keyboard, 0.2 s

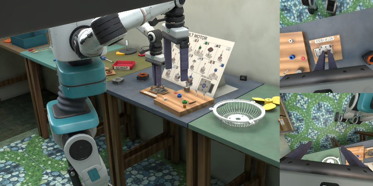R 101 452 1241, 0 100 0, -32 0 95, 128. L 47 717 1795, 0 100 0, -62 0 79, 12. Base. Camera 771, -3 39 92, 100 6 0

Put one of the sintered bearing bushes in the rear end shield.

L> f10 x12
